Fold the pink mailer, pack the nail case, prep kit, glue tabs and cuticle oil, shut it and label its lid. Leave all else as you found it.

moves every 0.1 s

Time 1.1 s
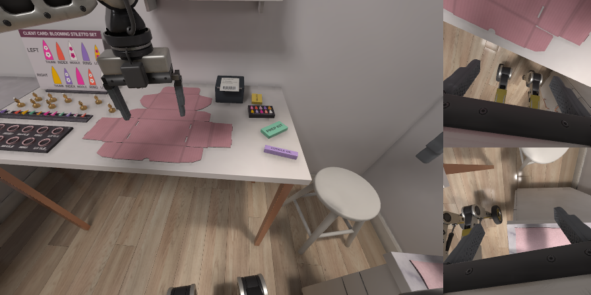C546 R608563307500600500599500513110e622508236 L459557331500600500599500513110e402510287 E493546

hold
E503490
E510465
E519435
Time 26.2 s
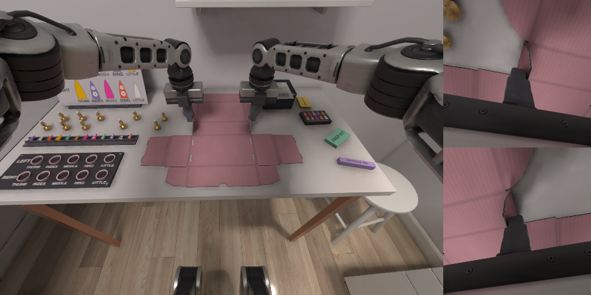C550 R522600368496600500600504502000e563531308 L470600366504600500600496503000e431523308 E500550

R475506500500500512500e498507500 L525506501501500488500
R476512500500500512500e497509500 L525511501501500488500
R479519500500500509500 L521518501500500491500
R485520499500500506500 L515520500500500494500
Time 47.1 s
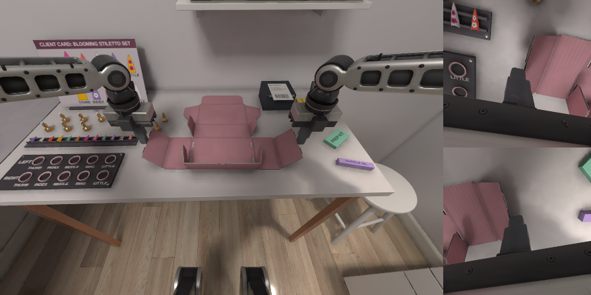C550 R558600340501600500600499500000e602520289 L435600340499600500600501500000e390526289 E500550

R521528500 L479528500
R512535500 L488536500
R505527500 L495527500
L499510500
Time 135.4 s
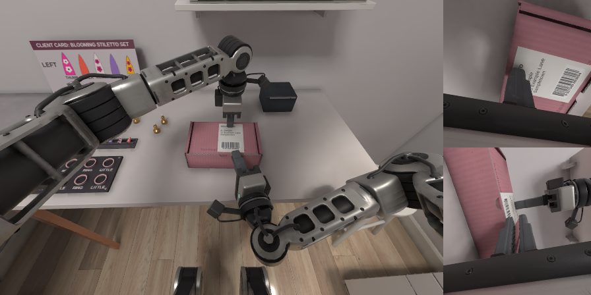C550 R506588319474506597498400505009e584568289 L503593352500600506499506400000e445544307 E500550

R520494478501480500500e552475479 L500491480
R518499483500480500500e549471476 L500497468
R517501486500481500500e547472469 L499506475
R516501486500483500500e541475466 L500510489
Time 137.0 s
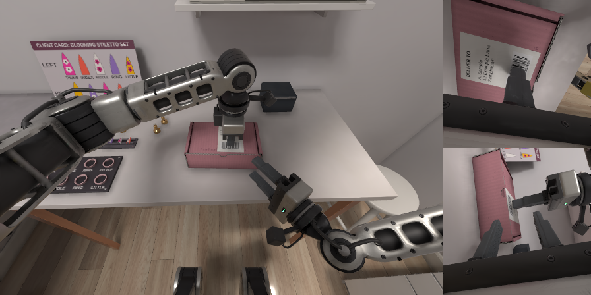C550 R516588310443505582496400504050e611552273 L503591333500600507499507400000e436550305 E500550

L485473503501500500500e485483503
L470475505502500500525e470476502
L461477506502500500500e464477499
L462477505502500500515
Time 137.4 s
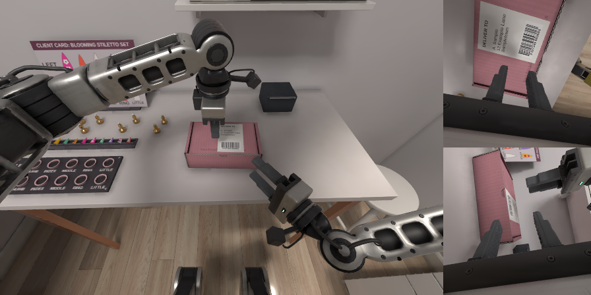C550 R516588310442505582496400504050e611552273 L490580335500600509499509400043e425541306 E500550

L463477506502500500500e465482493
L462477506502500500515e467478492
L462477506502500500500e469483490
L465479505502500500500e473489489
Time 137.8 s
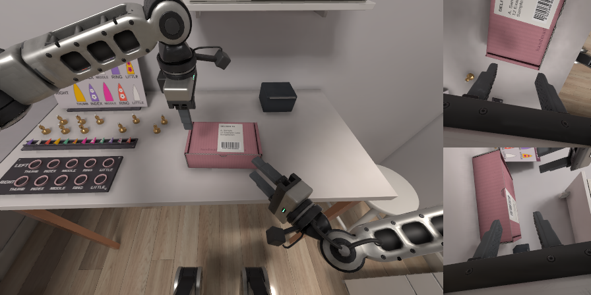C550 R516588310442505582496400504050e611552273 L474571337500599513499513401060e411534302 E500550

L478487503e484493493
L492496501
hold
hold
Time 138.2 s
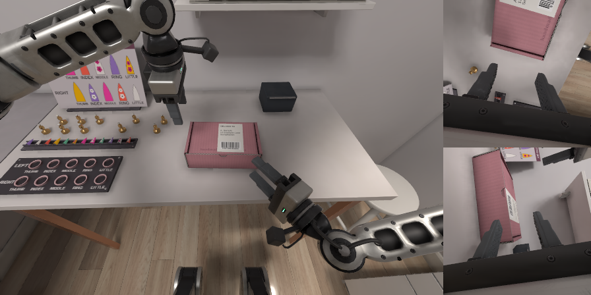C550 R516588310442505582497400504050e611552273 L470568337500599513499513401060e407532300 E500550

L500500500
hold
hold
hold
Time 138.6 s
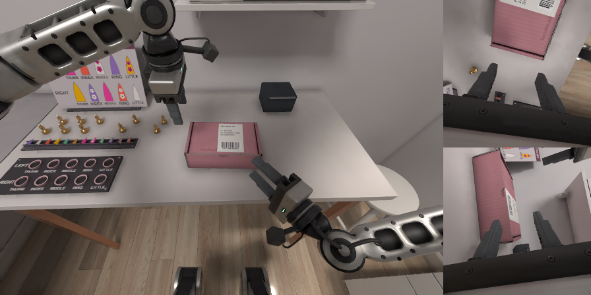C550 R516588310443505582496400504050e611552273 L470568338500599513499513401060e407532301 E500550

hold
hold
hold
hold
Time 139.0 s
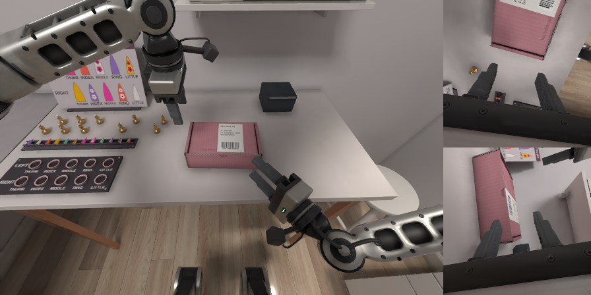C550 R516588310443505582496400504050e611552273 L470568338500599513499513401060e407532301 E500550

done
